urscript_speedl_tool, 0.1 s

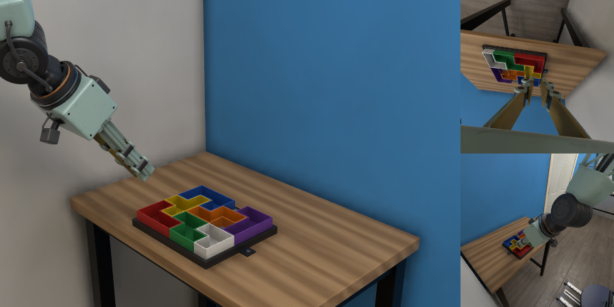R -183 467 1086, 45 78 43, -69 -1 73, 19. Camera 607, 0 37 93, 100 0 0

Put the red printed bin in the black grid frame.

speedl(in_tool([0.030, -0.067, -0.155, -0.02, -0.02, -0.02]), a=5)
rq_move(171)
